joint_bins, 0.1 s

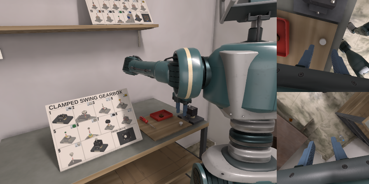R joints 102 57 -108 120 -87 81 -119, 391 -229 179, 0 0 -100, -1 100 0, 41. L joints 92 43 -112 118 -99 71 21, 379 155 95, 1 0 -100, -83 -56 -1, 43. Torso joints 487. Base. Camera -549 346 530, 95 6 -30, 5 -100 -6

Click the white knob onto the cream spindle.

128 128 128 128 128 128 128 94 124 127 126 125 123 125 128 100 128 128 128 128
